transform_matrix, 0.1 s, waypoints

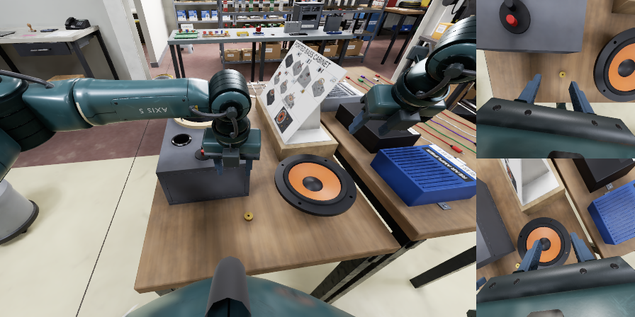R 473 -314 283, 47 -6 -88, -14 -99 0, 56. L 437 -5 197, 19 -2 -98, -9 -100 1, 56. Base. Head -2 43. Camera 112 -3 534, 74 -3 -68, -4 -100 0
right matrix: 0.873 -0.138 0.467 0.473 -0.122 -0.990 -0.064 -0.314 0.472 -0.001 -0.882 0.283; gripper: 0.056
left matrix: 0.977 -0.085 0.193 0.437 -0.082 -0.996 -0.025 -0.005 0.194 0.008 -0.981 0.197; gripper: 0.056
base: 0.000 0.000 0.000
head: -0.035 0.744

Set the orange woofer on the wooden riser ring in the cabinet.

right matrix: 0.869 -0.138 0.475 0.473 -0.123 -0.990 -0.062 -0.314 0.479 -0.005 -0.878 0.284
left matrix: 0.977 -0.086 0.196 0.438 -0.082 -0.996 -0.027 -0.005 0.198 0.010 -0.980 0.197
base: 0.008 -0.012 0.017
